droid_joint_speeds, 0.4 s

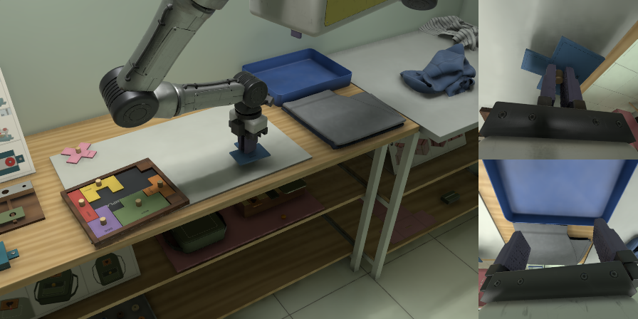R joints -5 51 -11 116 48 -93 26, 351 -400 212, 0 0 -100, 0 -100 0, 94. L joints 30 26 -105 112 23 -80 9, 165 59 64, 0 0 -100, -100 1 0, 11. Torso joints 549. Base. Camera -581 831 826, 57 -56 -60, -70 -71 1

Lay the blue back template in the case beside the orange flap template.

[-0.01, 0.00, 0.00, 0.00, 0.00, 0.00, 0.00, 0.00, 0.46, 0.38, -0.31, 0.15, 0.19, 0.38, -0.90, 1.00, 0.000, 0.000, 0.000, 0.000]
